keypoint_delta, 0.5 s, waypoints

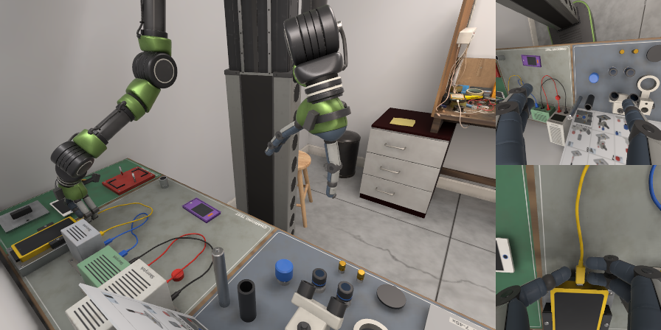R -536 538 680, 1 100 -1, 87 -1 -49, 19, tips 0 -18 129, 12 18 130, -12 18 131. L 92 270 477, -24 95 18, 67 30 -68, 126, tips 0 75 145, 12 -74 147, -12 -74 147. Base. Camera 569, -2 48 88, 100 5 0

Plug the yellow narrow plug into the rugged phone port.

R509507504491498488478500484t500500500i500500500m500500499 L500500500
